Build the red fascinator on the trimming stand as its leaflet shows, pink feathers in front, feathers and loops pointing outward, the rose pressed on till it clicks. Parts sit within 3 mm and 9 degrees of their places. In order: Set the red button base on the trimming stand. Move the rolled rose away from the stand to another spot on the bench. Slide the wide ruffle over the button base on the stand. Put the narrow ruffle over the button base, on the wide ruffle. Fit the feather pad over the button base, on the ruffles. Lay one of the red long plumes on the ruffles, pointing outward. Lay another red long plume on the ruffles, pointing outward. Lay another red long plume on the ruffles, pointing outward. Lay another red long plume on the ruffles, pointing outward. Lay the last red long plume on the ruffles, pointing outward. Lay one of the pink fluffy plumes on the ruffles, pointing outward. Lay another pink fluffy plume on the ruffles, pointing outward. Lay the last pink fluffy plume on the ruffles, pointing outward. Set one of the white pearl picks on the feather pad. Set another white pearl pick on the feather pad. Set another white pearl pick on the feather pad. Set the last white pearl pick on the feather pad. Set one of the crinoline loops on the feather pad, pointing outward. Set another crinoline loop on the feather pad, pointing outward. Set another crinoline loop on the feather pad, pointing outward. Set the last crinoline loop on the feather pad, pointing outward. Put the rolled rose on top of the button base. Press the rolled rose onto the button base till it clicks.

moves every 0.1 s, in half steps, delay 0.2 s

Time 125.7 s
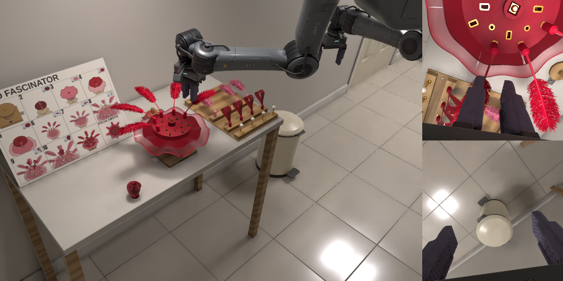C539 R633686621500600500403500476094e675622542 L491675528501599513411495546022e572625508

L556492587500406494500
L556514587497408492500
L554540579494414489500
L545572565490428489500
L535598547486446490500
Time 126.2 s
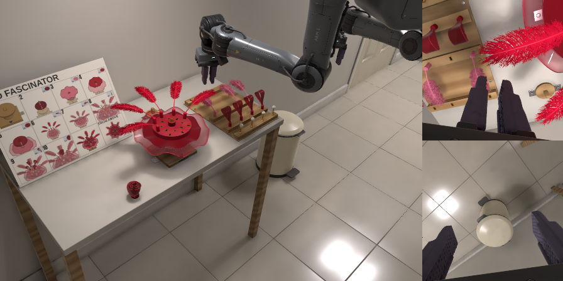C539 R633686621500600500403500476094e675622542 L506674551497600508407500462017e578627494

L521610525484466491500
L511606509486480490500
L503580503491492491500
L500552500494498496500
L500526500497500499500
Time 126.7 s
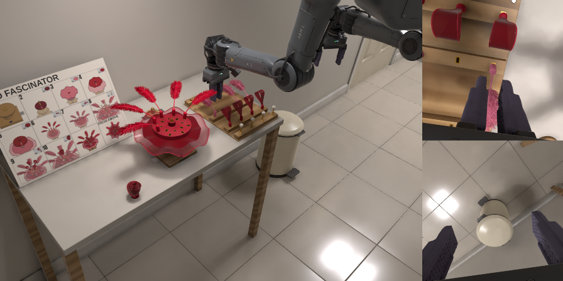C539 R633686621500600500403500476094e675622542 L513701560506600495428500430017e565628492

hold
hold
hold
L497512499
L497526499499502498500
L497536499
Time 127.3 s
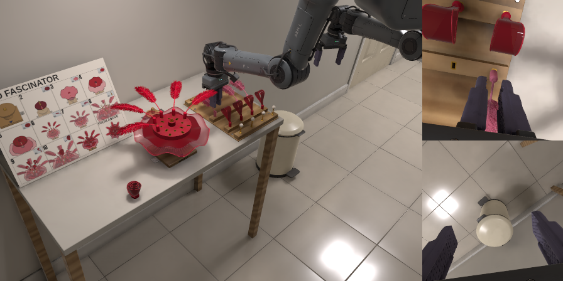C539 R633686621500600500403500476094e675622542 L513705560507600493428500430017e562627495

L499538498500500500497
L501536496
L503530497
L502516499500500500497
hold
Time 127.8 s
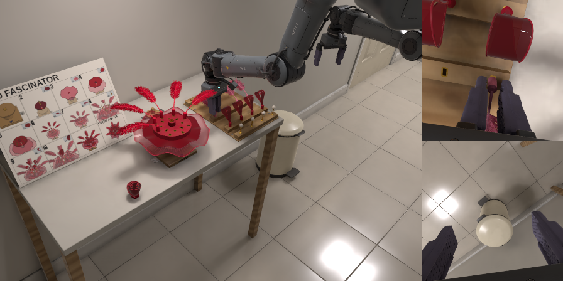C539 R633686621500600500403500476094e675622542 L513715559508599492428500431015e559626496

L498500501500500500497
hold
hold
hold
hold
hold
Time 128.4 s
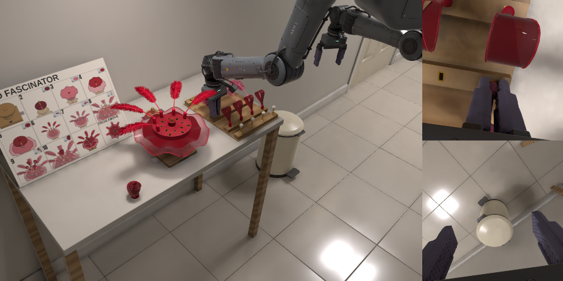C539 R633686621500600500403500476094e675622542 L513717559508599492428500431010e558626497

L500500500501500502497
hold
L500492500
L500478500
L500458500
L498436501505500503500
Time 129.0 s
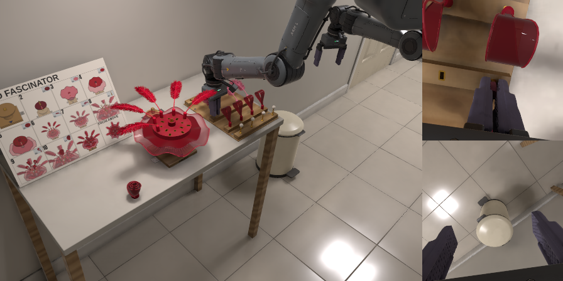C539 R633686621500600500403500476094e675622542 L513715559507599493428500431008e558626496

L498414501509500508500
L495396497509494509500
L491388491511486509500
L482388478511474509500
L474398460509458509500
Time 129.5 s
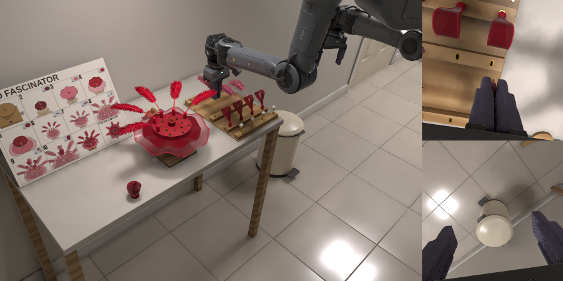C539 R633686621500600500403500476094e675622542 L512693559502600500430501428007e566628490

L461414441509438508500e530498477
L455438427508424506500e524498477
L452466419508416504500
L451488415506412500500
L449500416506412500500
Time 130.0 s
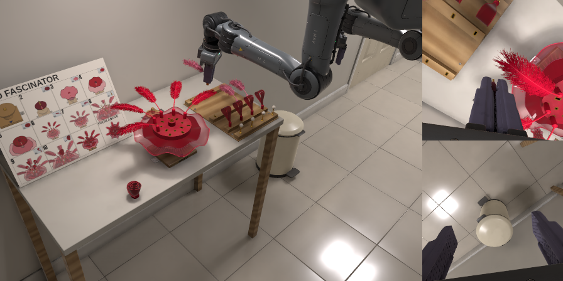C539 R633686622500600500403500476094e675622542 L503670545492599507476505403006e576628484

L449506418506414500500
L451508415506414500500
L451508415506414500500
L451508415509414501500
L451514415508414499500
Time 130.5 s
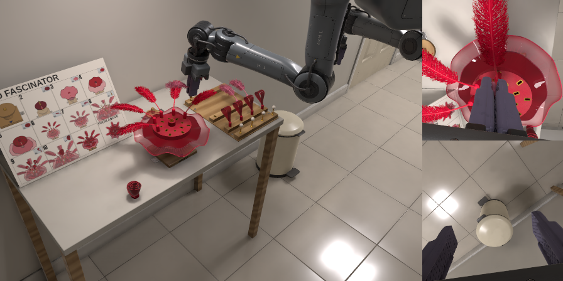C539 R633686621500600500403500476094e675622542 L490671521487599505556511418006e577627480

L451522417507414496500
L455532422504422492500
L466544435502436487500
L481550456501456485500
L491544480499476485500
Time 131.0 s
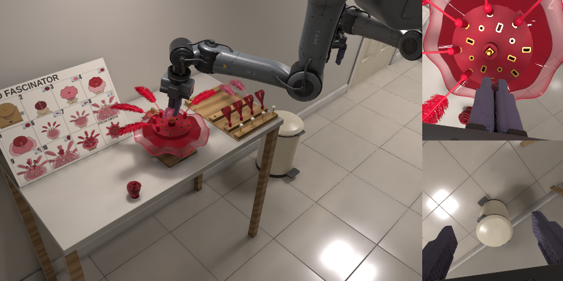C539 R633686621500600500403500476094e675622542 L477677498490599501598510483006e572628482

L497530492496492489500
L501512497
L502502499
hold
hold
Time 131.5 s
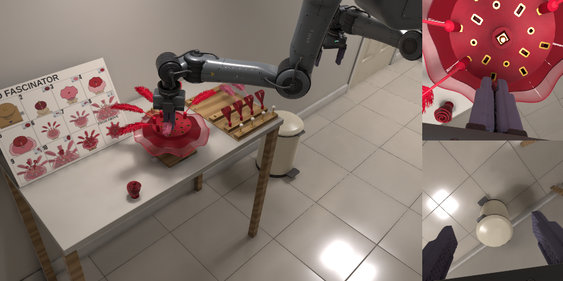C539 R633686621500600500403500476094e675622542 L475685494500600500600500499006e564628484

L498512501502500499500
L500526500504502499500
L501530502504502501500
L500526500
L500516500502500499500
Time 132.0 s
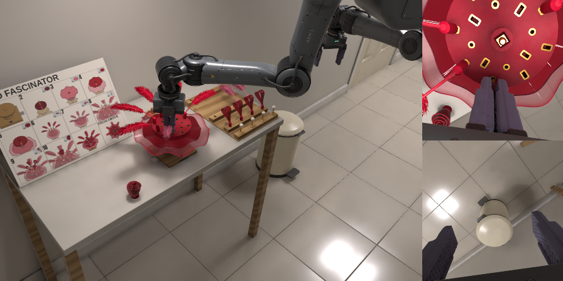C539 R633686621500600500403500476094e675622542 L475689494500600501600500499006e564628486

hold
hold
hold
L500500500500500500515
hold
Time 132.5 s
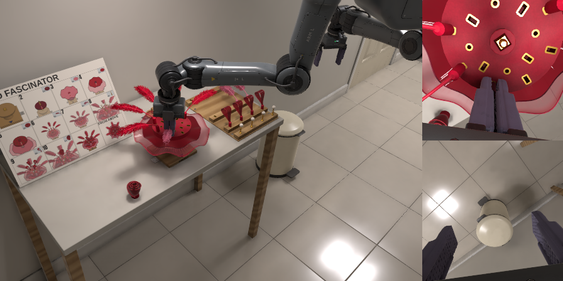C539 R633686621500600500403500476094e675622542 L475692494500600503600500499006e564628489

hold
hold
hold
hold
hold
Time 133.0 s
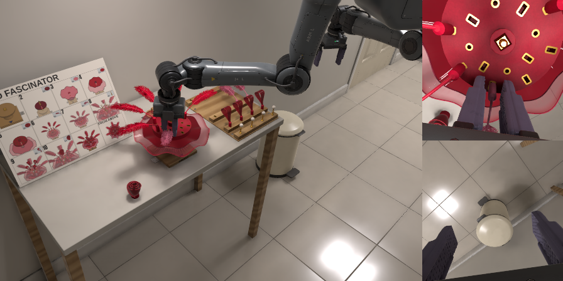C539 R633686621500600500403500476094e675622542 L475692494500600503600500499021e564628489

hold
L500482500
L500462500
L501452502500502500500
L504450507500506500500
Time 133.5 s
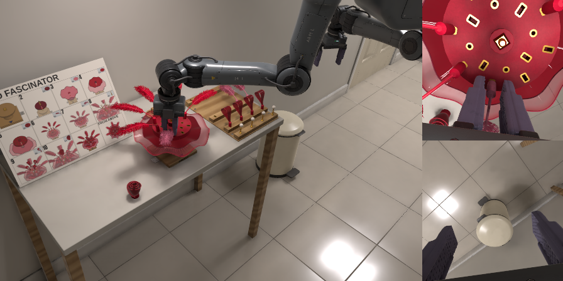C539 R633686621500600500403500476094e675622542 L475689494500600503600500499021e564628488

L520456527498522501500
L535464549498540501495
L552474573497556499500
L562480591497568497500
L566484596499574496500
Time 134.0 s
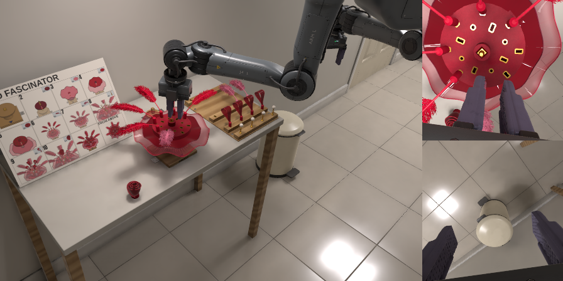C539 R633686621500600500403500476094e675622542 L481677502500600501597501476021e567628482

L568488597499576498500e522500503
L569490599499576498500
L570490601501576496500
L568490602500576494500
L568490602500576494500
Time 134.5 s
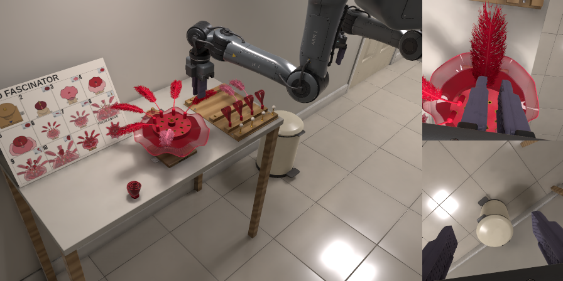C539 R633686621500600500403500476094e675622542 L499673529502600498558498419016e573628480

L567490600501576496500
L567492600501576496500
L569496599502574493500
L566506598501574491500
L564528592502570493500
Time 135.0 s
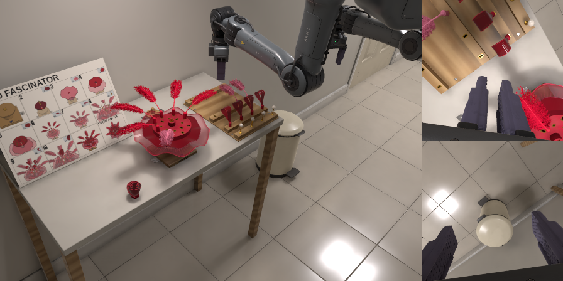C539 R633686621500600500403500476094e675622542 L518671557504600495488496401016e571628487

L558550586502564493500
L548578568503552495500
L533596550503538495500
L520606527501522497500
L511600515502512499500
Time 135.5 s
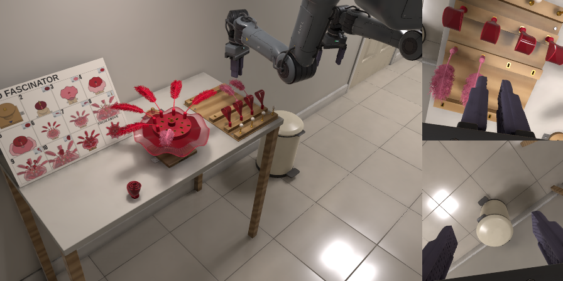C539 R633686622500600500403500476094e675622542 L534684580507600493435499424016e568626501

L504580505
L500552500
L497526499
hold
hold
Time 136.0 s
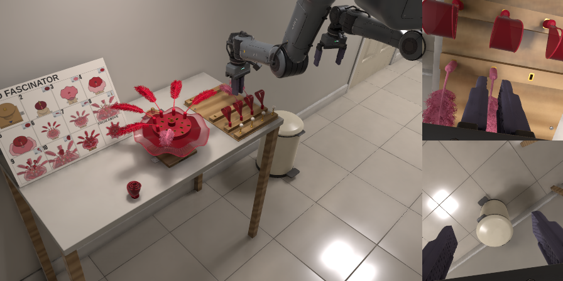C539 R633686621500600500403500476094e675622542 L536705583507599492428500430016e563625506

hold
L502512499
L503526497
L503536497
L503538497500500500497
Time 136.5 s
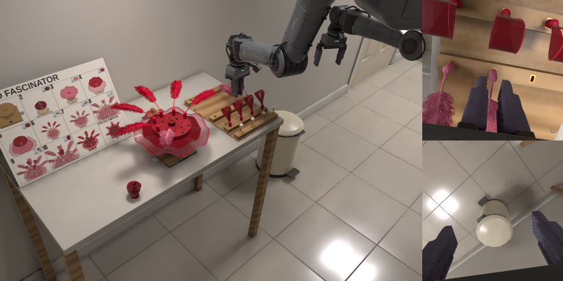C539 R633686621500600500403500476094e675622542 L536708583507599493428500430016e562625506

L503534497
L503528497
L501518497
L500506500
L501500502500502500497
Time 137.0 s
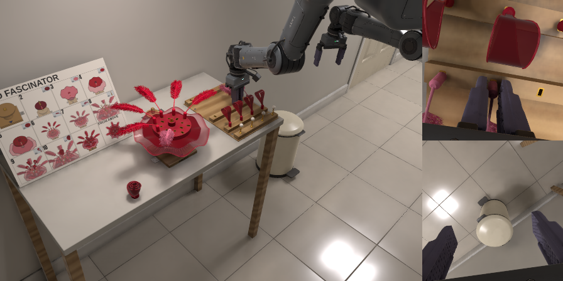C539 R633686621500600500403500476094e675622542 L537717582507599493428500430015e561624508

hold
L500498500500500500497
hold
hold
hold
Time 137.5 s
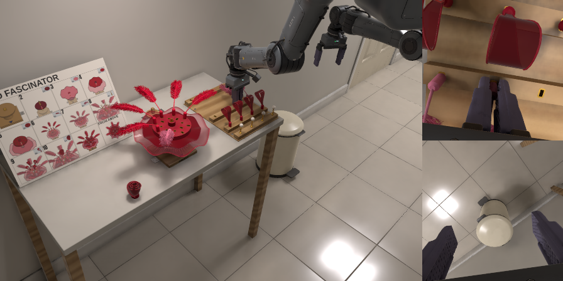C539 R633686621500600500403500476094e675622542 L537717582507599493428500431010e560624509

L500484500
L500464500
L500440500
L499418498
L497398497500494500500
L492388490500488500500
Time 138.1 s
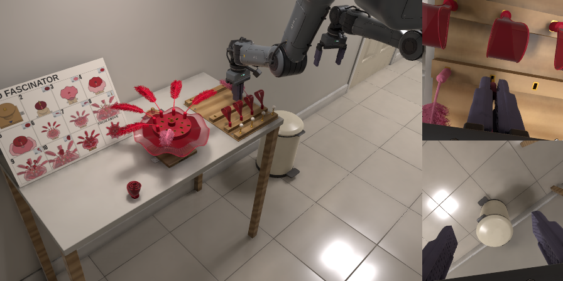C539 R633686621500600500403500476094e675622542 L537709582507599493428500431009e563625506

L486384477499476503497
L477390463497462503500
L467408444496442506500e516504472
L458428430496424506500e508506461
L451454422496414506500e499506452
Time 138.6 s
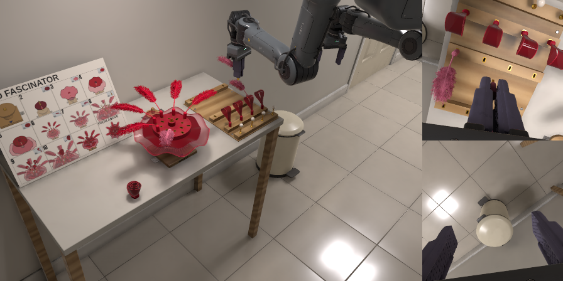C539 R633686621500600500403500476094e675622542 L534679577507600494442499419008e570627499

L448478418496410508500e495504447
L447494416496410508500e494502445
L449500416496410506508
L449502418497410505500
L448502418498412507500
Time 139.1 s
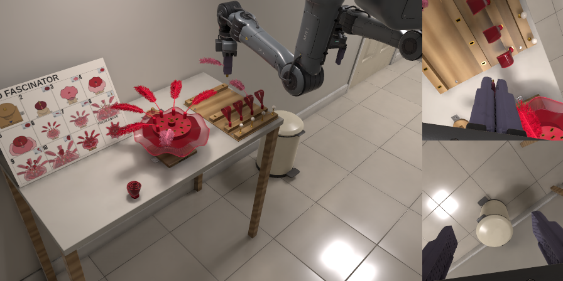C539 R633686621500600500403500476094e675622542 L521668556505600495518495402006e571628486

L448502418498412507500
L449502418497410505500
L449502418499410504500
L448502418499412504500
L449504418499412504500
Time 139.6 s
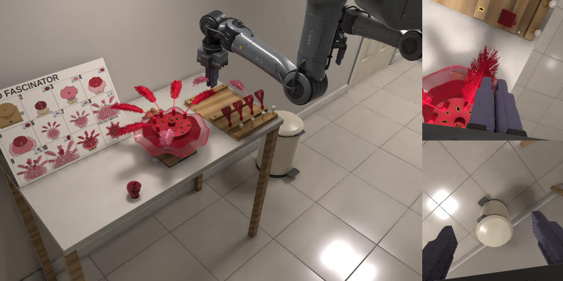C539 R633686621500600500403500476094e675622542 L505668530503600497591496458006e571627473

L448508418499412504500
L450518420499412504500
L451530423499414503500
L459548434501428502500
L469560451501448502500
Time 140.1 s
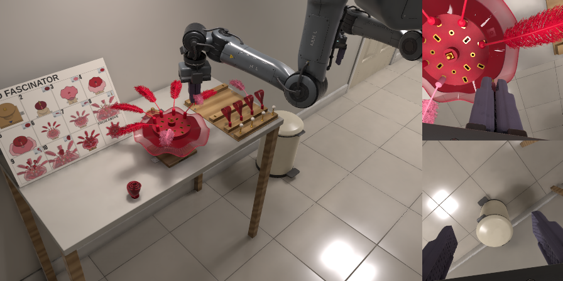C539 R633686621500600500403500476094e675622542 L493670510501600499594499533006e570627471

L485558473498470501500
L495546491498490501500
L500526500
L501508502
L498500501500500500500
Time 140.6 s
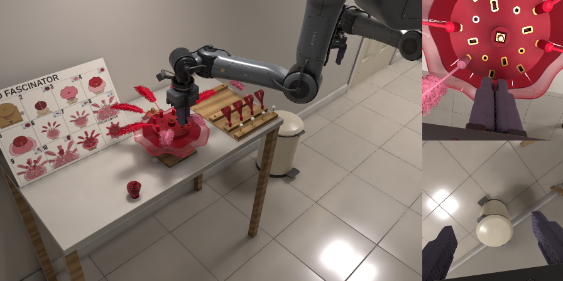C539 R633686621500600500403500476094e675622542 L486684498501600500572500570006e570628479

hold
L501502502
L500514500503502503500
L497524499504502505500
L498528501
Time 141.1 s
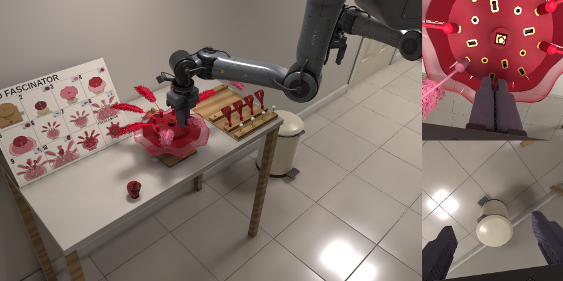C539 R633686621500600500403500476094e675622542 L486685498501600500572500570006e570628480

L497524499
L499516498
hold
hold
hold
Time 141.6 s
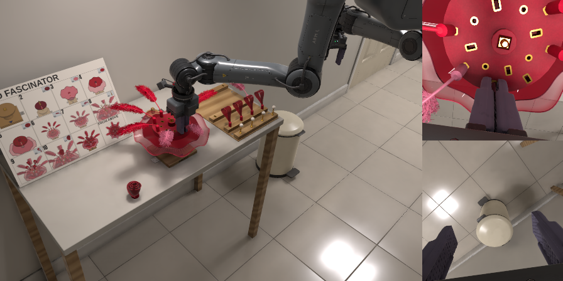C539 R633686621500600500403500476094e675622542 L485691498498600501572500569006e572628487

hold
hold
L500500500500500500516
hold
hold
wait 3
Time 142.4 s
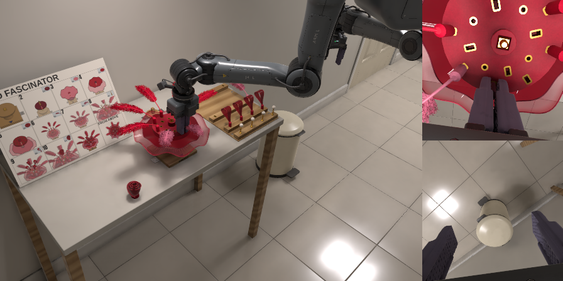C539 R633686621500600500403500476094e675622542 L485692498498600501572500569021e572628487

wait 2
L500482500
L500464500
L501448502500502500500
L505440509500508500500
L517444526500524500500e503496459
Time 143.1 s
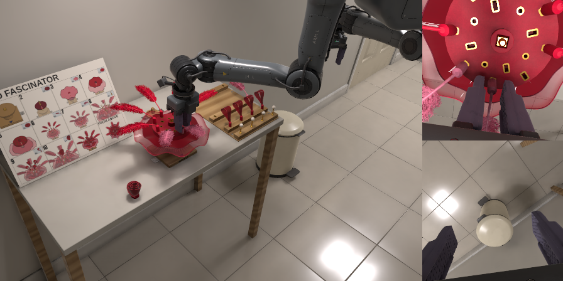C539 R633686621500600500403500476094e675622542 L485688498498600501572501569022e572628484

L533456548499544498495e508496468
L547470571497566497500e510496473
L556480585497580497500e509498482
L559490590499586496500
L560498592499588496500
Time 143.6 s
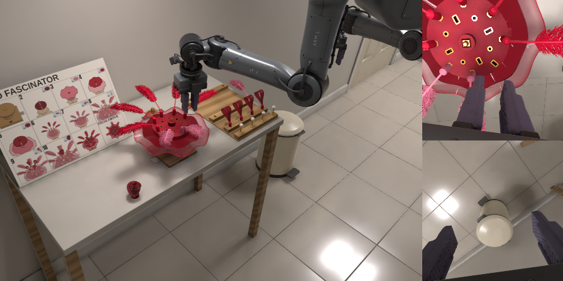C539 R633686621500600500403500476094e675622542 L492674508499600500591501542021e572627473

L561500594499588498500
L561500594501588496500
L561502594501586496500
L559502596501586496500
L561502594500586494500
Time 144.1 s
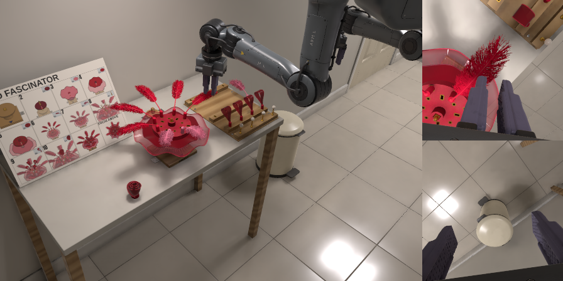C539 R633686621500600500403500476094e675622542 L508673533501600498592498461017e572627473

L560502592502588493500
L560502592502588493500
L561502594502586493500
L559502594502586493500
L560506592502586493500
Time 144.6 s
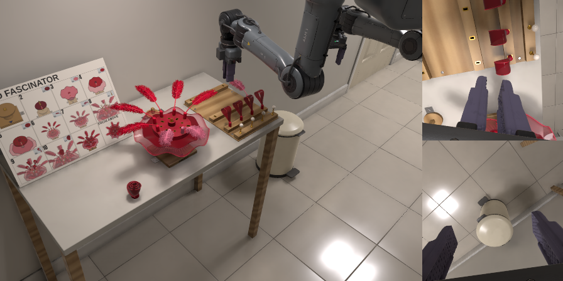C539 R633686621500600500403500476094e675622542 L527674562504600495524495403017e569628488

L559522590504584492500
L558542586503580491500
L549566572504568492500
L538586557503552495500
L522596535503534497500
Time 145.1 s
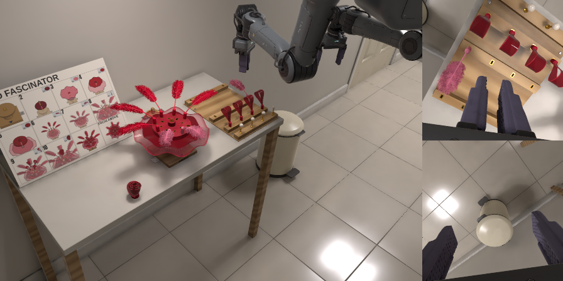C539 R633686621500600500403500476094e675622542 L541679585506600493452497412017e569626503

L511594520503518497500
L504574507
L500548500500500500500
L497524499
hold
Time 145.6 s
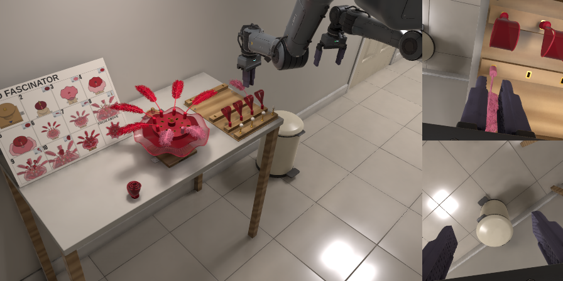C539 R633686621500600500403500476094e675622542 L547702594508599493428500430017e564623514

hold
hold
L501514497502500499500
L503528497502502499500
L504536494
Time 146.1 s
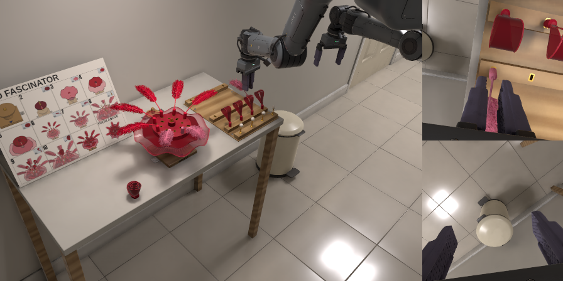C539 R633686621500600500403500476094e675622542 L547706594507599493429500430017e563622515

L503538497501500502497
L501536497
L501530497500500500500
L502516499
L500504500500500500497
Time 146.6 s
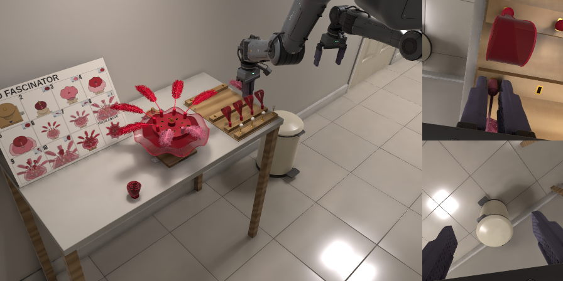C539 R633686621500600500403500476094e675622542 L548716593507600493428500431017e562621517

hold
L499500498500500500497
hold
hold
Le492498501
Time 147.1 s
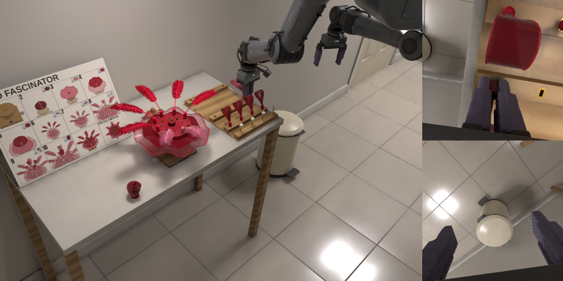C539 R633686621500600500403500476094e675622542 L548717593507600493428500431010e562621518

L500500500e482496504
Le477494506
Le473492509
Le472490511
L501500502e471488514
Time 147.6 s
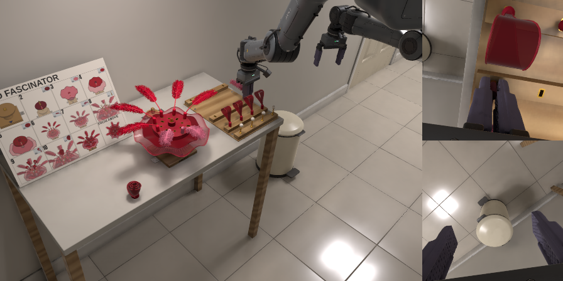C539 R633686621500600500403500476094e675622542 L548717593507600493428500431009e558620518

L500500500500500500497e472488516
Le472486518
Le473482520
Le476480523
Le478480524
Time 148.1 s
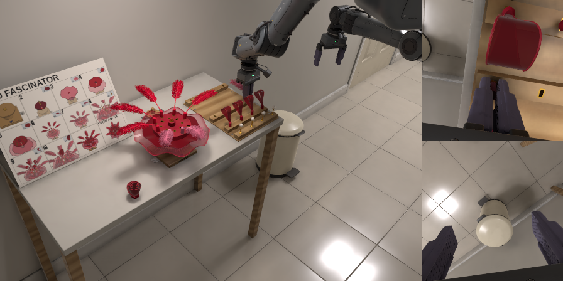C539 R633686621500600500403500476094e675622542 L548717593506600493428500431008e549616523

Le478480524
Le481478525
Le485478526
L500500500499500498508e487478525
Le489480525
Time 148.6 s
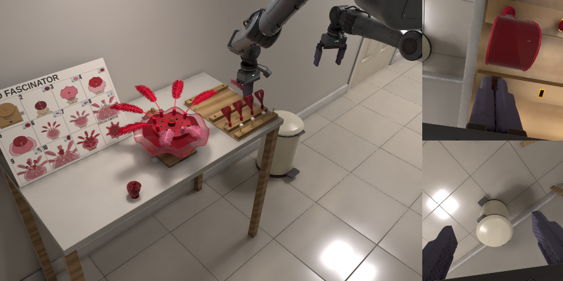C539 R633686621500600500403500476094e675622542 L548717593507600493428500431006e544611528

L500500500500500500500e493480523
Le494480521
Le496480520
Le496482520
Le498482520
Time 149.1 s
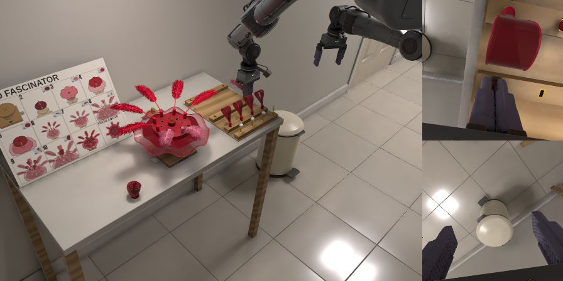C539 R633686621500600500403500476094e675622542 L548717593507600493428500431006e542606535

L500498500e494484515
L500484500e481490500
L499466498500502500500e461492485
L493446492502508499500
L485430480502516499500
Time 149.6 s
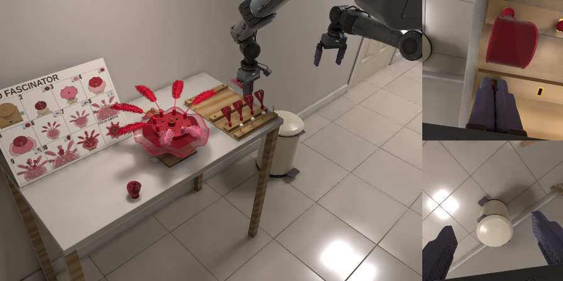C539 R633686621500600500403500476094e675622542 L548714593507600493428500431006e539602538

L468424456501534497500
L456424437503550497500
L445430423505562496500
L441436416506568498500
L440440415506570498500
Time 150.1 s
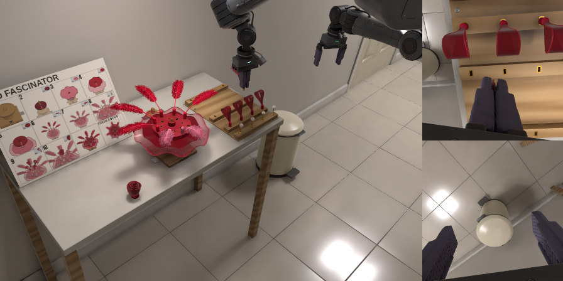C539 R633686621500600500403500476094e675622542 L541695582506600495410503456006e518596524

L439444413503570497500
L437446413504570499500
L439446413504570499500
L440446415504568499500
L438446415504570499500
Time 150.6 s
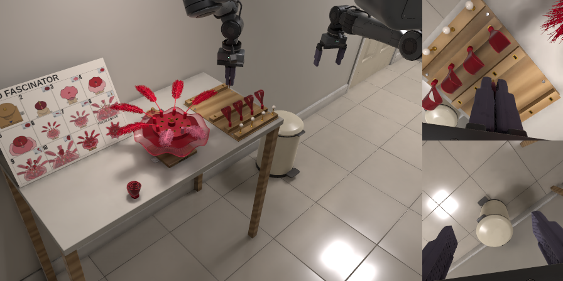C539 R633686621500600500403500476094e675622542 L524679558504600496402505521006e497581501

L439446413504570499500
L439446413504570499500
L439448413504572499500
L437454413504572501500
L437476413503570501500
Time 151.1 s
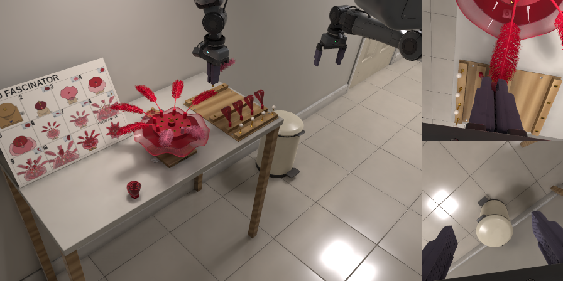C539 R633686621500600500403500476094e675622542 L507664533503600498437503578006e487557478

L441502416503568501500
L452542432503558501500
L464574449503544501500
L479594469502528499500
L488596483501514502500
